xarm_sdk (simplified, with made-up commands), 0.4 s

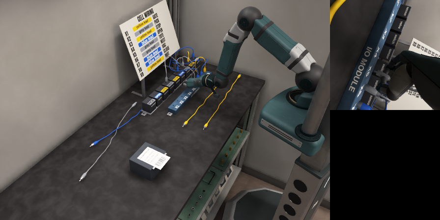R 653 77 64, 77 -45 -46, 50 87 0, 2, tips 19 34 106, 19 57 108, 6 46 62. Base. Camera -352 1096 1027, 59 -50 -63, -64 -77 0
arm.set_servo_cartesian([653.0, 77.3, 64.1, -179.5, 62.8, 150.3])
arm.set_gripper_position(21)
arm.move_thumb(19.0, 34.0, 106.1)
arm.move_index(19.1, 57.3, 108.0)
arm.move_middle(6.1, 45.5, 62.2)
base.move(0.0, 0.0, 0.0)

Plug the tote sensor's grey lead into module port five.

arm.set_servo_cartesian([653.5, 79.6, 53.9, -179.6, 62.8, 150.4])
arm.set_gripper_position(0)
arm.move_thumb(20.4, 42.0, 102.4)
arm.move_index(19.5, 49.0, 103.7)
arm.move_middle(6.1, 45.5, 62.1)
